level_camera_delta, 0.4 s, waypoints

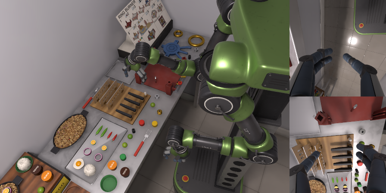R -147 1010 881, 0 100 0, 87 0 -49, 94, tips 0 -56 146, 12 55 147, -12 55 147. L 31 1180 477, -33 93 13, 83 35 -42, 26, tips 0 22 145, 12 -21 146, -12 -21 146. Base. Camera 2011, -7 80 59, 100 9 0

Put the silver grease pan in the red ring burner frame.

R466532561500561500501t500500500i500500500m500500500 L500500500500500500501t500500500i500499500m500499500
